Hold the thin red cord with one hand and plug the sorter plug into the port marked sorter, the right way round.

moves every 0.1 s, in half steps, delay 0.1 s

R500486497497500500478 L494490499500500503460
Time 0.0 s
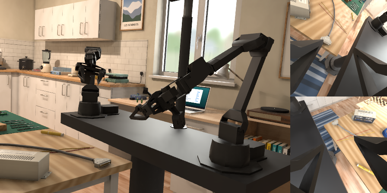C507 R437527586517559421409478464066 L492545492434555551545474586066

R499488496496492511500 L492492509494510502460
R498488491494478529500 L485496523484526499463
R491490474494456556500 L471504551472552499500
R480490450495436581500 L453516582458576497500
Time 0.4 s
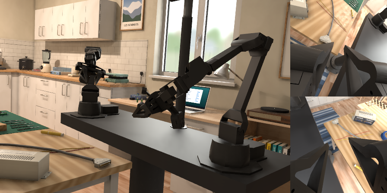C507 R437528586518561422415469457044 L492546493439558553550477583023

R464490417499422596500 L440526604449592498500
R451494387501414599500 L433530614444598502500
R443496363502412593500 L427530614445596506500
R441498347500414584500 L422530610443592510500
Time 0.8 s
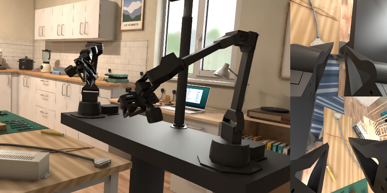C507 R432530575516571431470437428044 L484551509468575558584493555023

R443504338497414574500 L415532607443586514500
R448510332493414568500 L411532605443582517500
R453516328488414561500 L411536601441578521500
R460522328486412558500 L409540595441574524500
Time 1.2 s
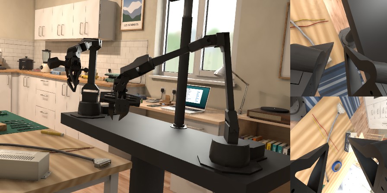C507 R424533550516578440536438430044 L472559525489590543599508510023

R476530329482408556500 L408546588436570528500
R492540332478404554500 L406550585433566530500
R516552339474398552500 L401558571427562532500
R535564352471394551500 L392562555423558534500
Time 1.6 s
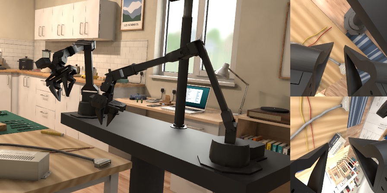C507 R421542524522580444583454468044 L459569538489599513593515467023

R554568375472398546500 L395562533422552533500
R573568404473408537500 L405556513428542531500
R580554433477424527500 L420542499439532525500
R574536455481442519500 L436526495453524520500
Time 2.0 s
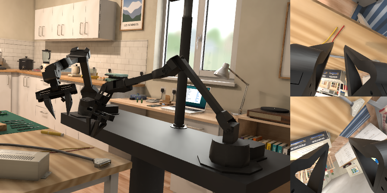C507 R427557506532580450594477524044 L445582543474594477578507438023

R554514472486462511500 L454508494469516515500
R531494482 L470492500484510512500
hold
L487476510498504507500
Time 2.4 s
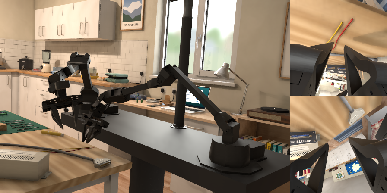C507 R435564503537580454589484544044 L439588541467587464573499432023

hold
L490474513502504506494
R514478489490490503500 L490480513502500506500
R529488486488478507500 L487486512503494508500
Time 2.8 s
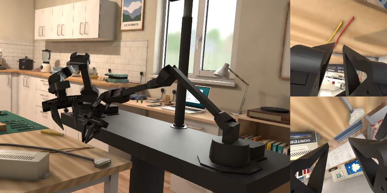C507 R435564503537580454588484544044 L439588541466587463573499431017

R558510484484460512500 L483492507504492509500
R589536486483444515500 L480494500504492509500
R608550492483436515500 L479492498
R609550499484440512500 L478488497
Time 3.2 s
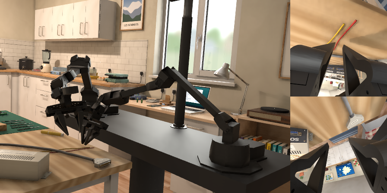C507 R442570502541581458578493563044 L439590541467586462575500434017

R592536499486452508500 L479484495
R569520499489464506500
R544504495490478503500
hold
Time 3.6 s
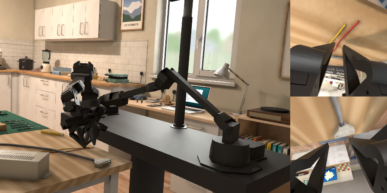C507 R456581504547582467558499581044 L438591540467586462575500434017

R514478489492494499500
hold
hold
L487478500503498508495
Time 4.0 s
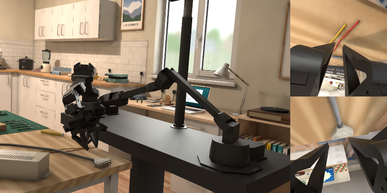C507 R457582504548582468556500583044 L438591540467586462575500434017

L490492497502498506500
L496504495501500502500
L500510493
L497510492
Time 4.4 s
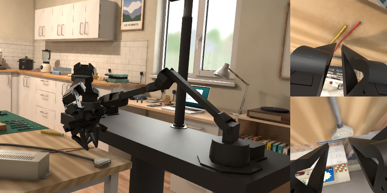C507 R457582504548582468556500583044 L438592540466586463575501434012

L497508492
L497506492500498500487
L497506492
hold
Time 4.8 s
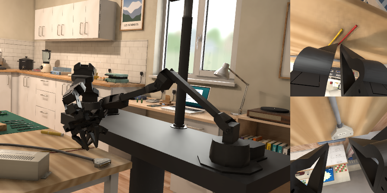C507 R457582504548582468556500583044 L439594540467586462575499434000

L493506498
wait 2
L498464501504488522500
L504428505507478542500
R511468494491500502500 L512406503507472557500
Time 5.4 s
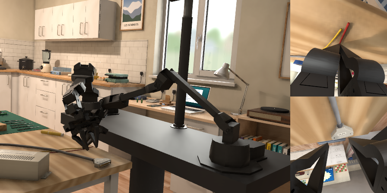C507 R457582504548582468556500583044 L439594539467586461576500436000

R516474498488500504500 L516394505506472562500
R521504505494500505500 L517398510504478556500
R526520505495498504500 L516416508503484545500
R525516497 L508432507503490530500
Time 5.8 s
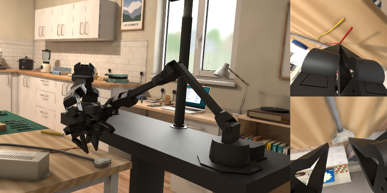C507 R457586505546583468556501583044 L442586538452575455584524451000

R518516491493498500496 L499444506
R513516490
R511508492494500499493
hold
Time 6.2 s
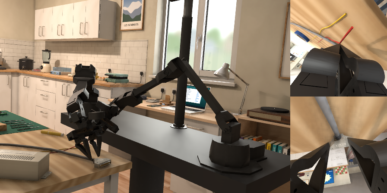C507 R460591505545583467556502583040 L444583537447570452583532455000

R511490494496498498467
hold
R509486496
hold
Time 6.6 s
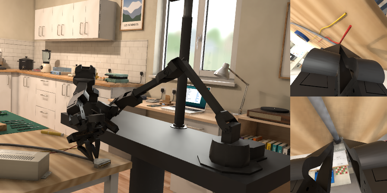C507 R460593504545583467556503583021 L444583537447570452583532455000

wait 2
R501480492497500500511
R496478488
R495478486497502500500
R497478485497502500500
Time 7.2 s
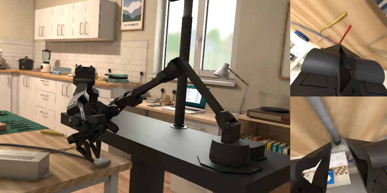C507 R460594505545583468556502583032 L444583537447570452583532455000

hold
hold
hold
R497472485
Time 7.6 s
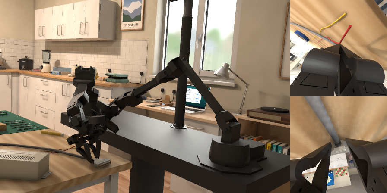C507 R460595505545584469556501583032 L444583537447570452583532455000

R497472485494502499468
hold
hold
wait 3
R484438485492510499500
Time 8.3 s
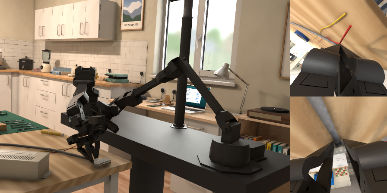C507 R460595505545584469556501583021 L444583537447570452583532455000

R466408481489520498500
R436394480487538500500
R404388474484554499500
R382400475484564499500
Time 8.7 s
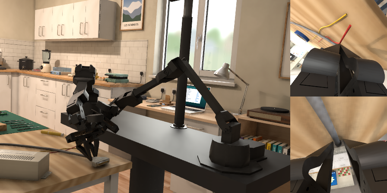C507 R457592505542584466562500579021 L444583537447570452583532455000

R372416478486568498500
R373426480486568498500
R378428483486566498500
R380432486484566499500
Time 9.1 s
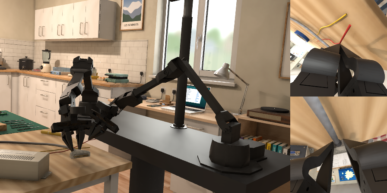C507 R440586504528583452586501552021 L444583537447570452583532455000

R383438490486564501500
R390464492488558501500
R402486493494550502500
R419486485494540502500
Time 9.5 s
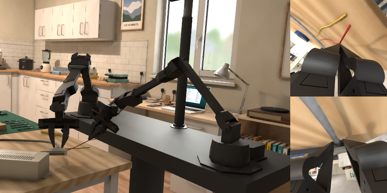C507 R423585504509583445598501518021 L444583537447570452583532455000

R439482478491530502500
R461480477
hold
R485468479
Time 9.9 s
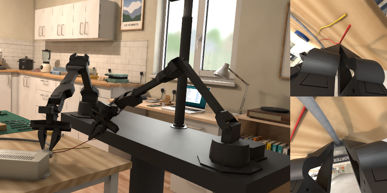C507 R414587504499583444600502500021 L444583537447570452583532455000

hold
hold
R486474471493504500500
R483480460493506500500
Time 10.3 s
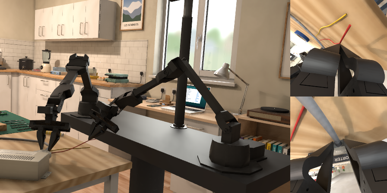C507 R413587503498583444600502500021 L444583537447570452583532455000

R480482455
R482480459492506499500
R483474467
hold
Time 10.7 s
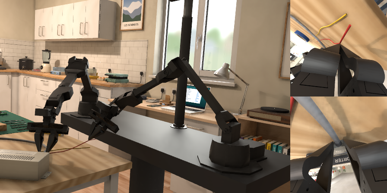C507 R412589499497583444600502499021 L444583537447570452583532455000

hold
hold
R493464480490502500500
R493458478487502500500
R494456475487500500500
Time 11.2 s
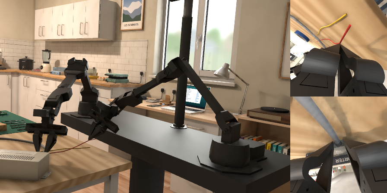C507 R411589498497582443600502498021 L444583537447570452583532455000

R495458476487500500500
hold
R493460480
hold
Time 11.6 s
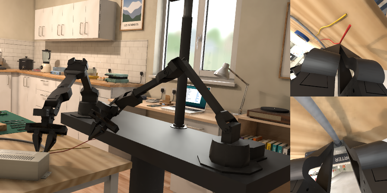C507 R411589497497582442600502499021 L444583537447570452583532455000

hold
R496458481489502498500
hold
R499458481
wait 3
R500458483490500497500
hold
hold
R500458483490500500500
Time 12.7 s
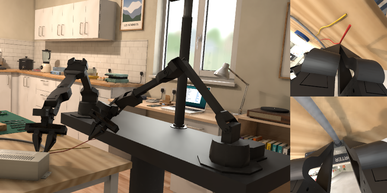C507 R411589497498582442600501498021 L444583537447570452583532455000

R497458482
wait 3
R497458482491498502500
hold
hold
R497460482
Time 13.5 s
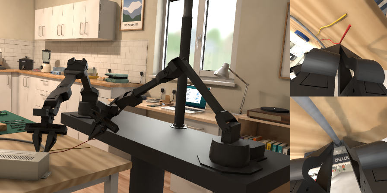C507 R412589497499582442600501499021 L444583537447570452583532455000

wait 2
R502456479488504501500
R504450475487508500500
R507442465482508499500
R506434458476506501500
R506426451471502501500
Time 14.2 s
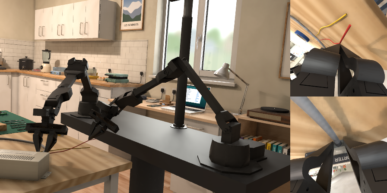C507 R412589497497582442600501497021 L444583537447570452583532455000

R509418448470500500500
R531416447469500498500
R554416448
R566418448470500497500
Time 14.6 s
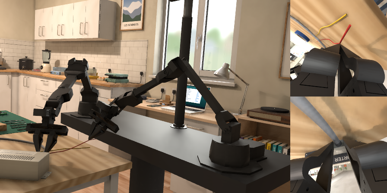C507 R412589496497581441600501495021 L444583537447570452583532455000

R568420450
R518422454471492501500
R465422456471490504500
R445422459
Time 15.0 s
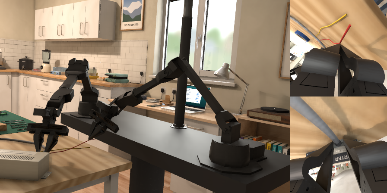C507 R412589496495580440600501492021 L444583537447570452583532455000

R445420459472498503500
R491420454473504500500
R540420450472508496500
R562420452
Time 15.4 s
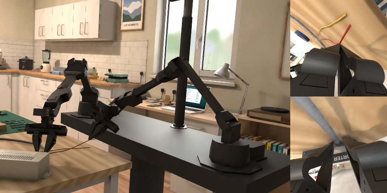C507 R412589495498579439600501499021 L444583537447570452583532455000

R567418453472504496500
R540420456473498497500
R511420457474494499500
R505420459
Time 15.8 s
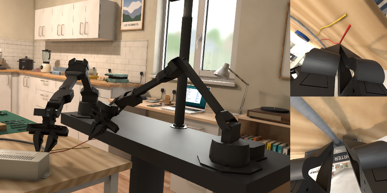C507 R412589495495579438600501493021 L444583537447570452583532455000

hold
hold
R501428462478500501500
R499436466480500500500
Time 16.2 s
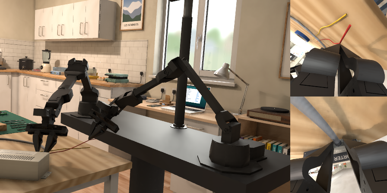C507 R412589495497578438600501496021 L444583537447570452583532455000

R499444471483500500500
R498450477487500500500
R498458484490502500500
R497464490494502499500
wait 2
R497462485493502500500
R497458482
R499458481490502500500
hold
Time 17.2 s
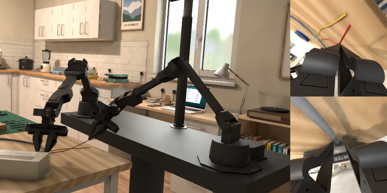C507 R412589495497579439600501496021 L444583537447570452583532455000

hold
R499458481490500500517 L483484507502512489500
L473506507500522470500
L462524509501530454500
R504456482 L457534502502528452500
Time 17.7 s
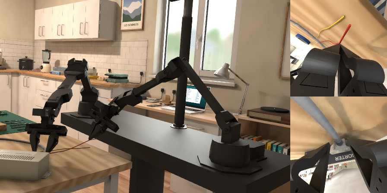C507 R411589495496579439600501495038 L444584539449573454582525449000

R505440486 L460526500503524458500
R507418492 L468512504503518468514
R510386500 L476498505504510482500
R513354508 L483482507
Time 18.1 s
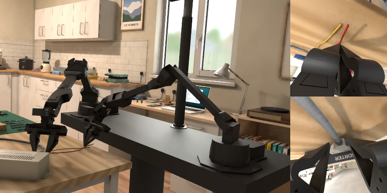C507 R411588495497579439600500495038 L439592539464584460577502436007

R513340518 L488444514505502504500
R513342525 L493408520506502508500
R512358526 L504380522
R508378521 L515352524506504511500
